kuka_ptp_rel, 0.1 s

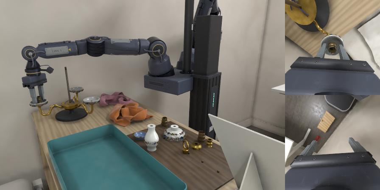R joints 49 -34 -24 119 -20 74 -9, 43 -439 346, 0 0 -100, 87 50 0, 110. L joints 59 69 -77 16 66 87 -42, 303 799 127, 0 0 -100, -55 84 0, 41. Torso joints 573. Base. Camera -748 1102 430, 68 -67 -29, -70 -71 -2

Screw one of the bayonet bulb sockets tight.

L: PTP_REL {A1 0.42, A2 -0.02, A3 0.44, A4 -0.73, A5 -0.38, A6 0.37, A7 12.33}
